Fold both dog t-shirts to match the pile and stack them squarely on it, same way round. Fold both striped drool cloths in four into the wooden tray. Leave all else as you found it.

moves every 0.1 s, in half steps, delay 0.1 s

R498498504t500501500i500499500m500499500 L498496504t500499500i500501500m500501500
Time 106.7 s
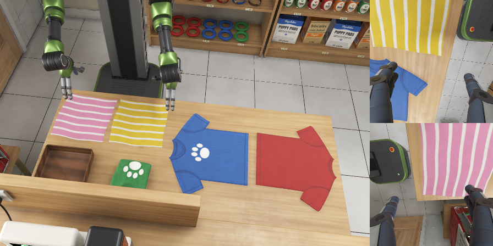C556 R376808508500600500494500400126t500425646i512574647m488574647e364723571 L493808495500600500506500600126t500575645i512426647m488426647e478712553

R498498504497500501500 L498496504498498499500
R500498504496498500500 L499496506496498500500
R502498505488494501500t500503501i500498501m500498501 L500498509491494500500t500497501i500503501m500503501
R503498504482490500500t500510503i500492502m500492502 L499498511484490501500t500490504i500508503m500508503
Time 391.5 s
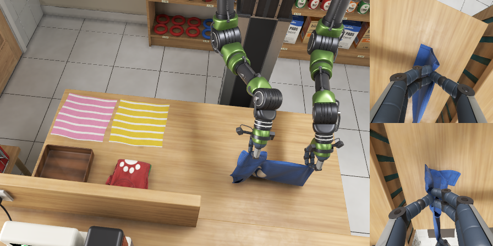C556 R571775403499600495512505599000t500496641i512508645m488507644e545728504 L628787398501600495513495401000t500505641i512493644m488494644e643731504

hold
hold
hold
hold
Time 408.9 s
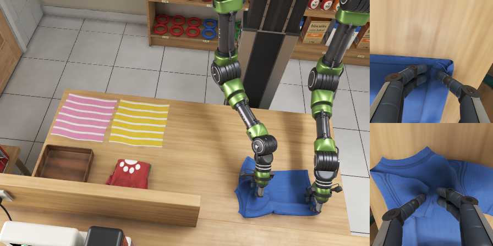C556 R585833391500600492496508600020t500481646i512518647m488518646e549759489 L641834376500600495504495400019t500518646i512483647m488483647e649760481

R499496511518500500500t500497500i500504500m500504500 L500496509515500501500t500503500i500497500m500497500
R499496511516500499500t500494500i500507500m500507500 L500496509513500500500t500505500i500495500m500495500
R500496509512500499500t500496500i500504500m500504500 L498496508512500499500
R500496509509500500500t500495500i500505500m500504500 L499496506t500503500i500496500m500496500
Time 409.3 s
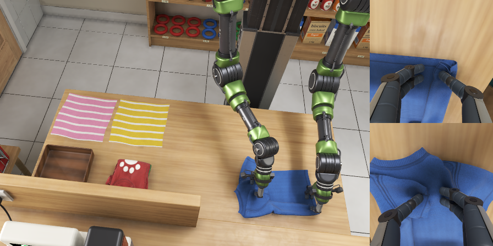C556 R585833392500600502496498600033t500475646i512524647m488525646e550758486 L641834378500600503504503400029t500524646i512478647m488478647e649760478

R499498506506500501500 L499498506504500500500t500502500i500498500m500498500
R500498504504500500500 L500498504
Rm500501500 L499498502502500501500
L499498502
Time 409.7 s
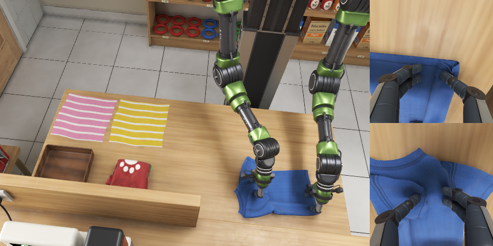C556 R585833393500600506496494600042t500470646i512529647m488528646e551758485 L641834378500600507504507400036t500527646i512474647m488474647e649759477

hold
hold
R499492502m500501500
R497484501498500499500t500498500i500501500m500502500 L499500502498500499500
R496472500496500500500 L501500503496500500500
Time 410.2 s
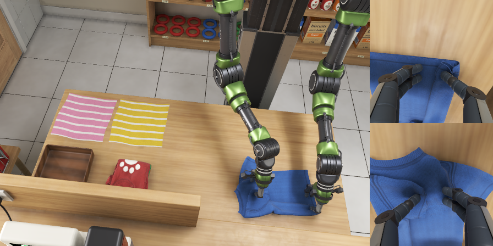C556 R585833393500600507496493600042t500470646i512529647m488529646e551758485 L641834378499600507504507400036t500527646i512474647m488474647e649759476

R493464496t500498500i500503500m500503500 L500500504494500499500
R491464495496500500500i500502500m500502500 L500502504491500500500
R490468493496500500500t500497500i500503500m500503500 L498502504489500499500
R488480489496500500500t500498500m500502500 L499502502489500499500
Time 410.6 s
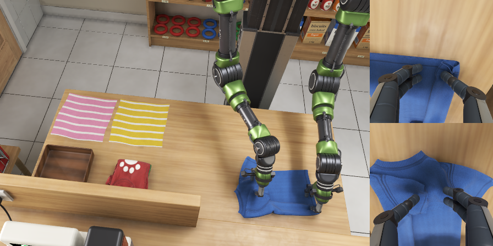C556 R584828393500600505496495600047t500468646i512531647m488531646e550758486 L641834379500600505504505400036t500527646i512474647m488474647e649760478

R482490484496500500500t500497500i500503500m500503500 L499502502489500499500
R474496477496500500500 L500502504489500499500
R467500472496500500500t500497500i500503500m500503500 L498502504491500500500
R463502467 L499502502491500500500
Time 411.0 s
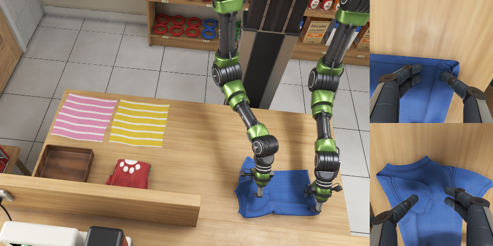C556 R582826390500600503496497600052t500465646i512534647m488534646e549758486 L641834379500600499504499400036t500527646i512474647m488474647e649760481

R461502463496500500500t500497500i500503500m500503500
R461504463
R461504466t500498500i500502500m500502500
R467504472
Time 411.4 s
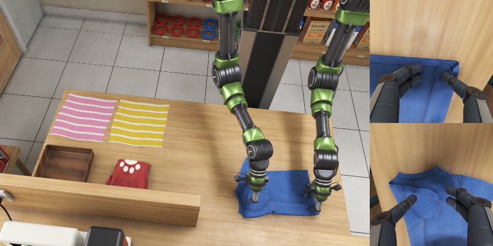C556 R576827385500600501496499600058t500462646i512537647m488537646e549758483 L641835378500600495504495400036t500527646i512474647m488474647e649760482

R474504477
R482508486
R489512492497500501500
R493516496
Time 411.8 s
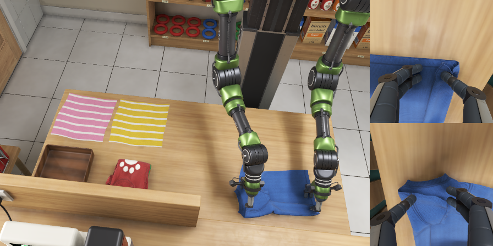C556 R572828380500600501496499600059t500461646i512537647m488538646e548757480 L641835378500600495504495400036t500527646i512474647m488474647e649760483

R494520499
R495522497
R496524500 Li500500499
R496524500
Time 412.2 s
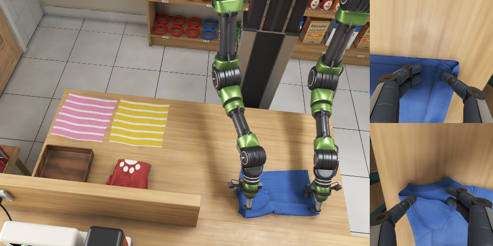C556 R571831380500600500496500600059t500461646i512537647m488538646e548757479 L641835378500600495504495400036t500527646i512474647m488474647e649760483

R497522501
R497518501
R499512502 Li500500501
R499508502
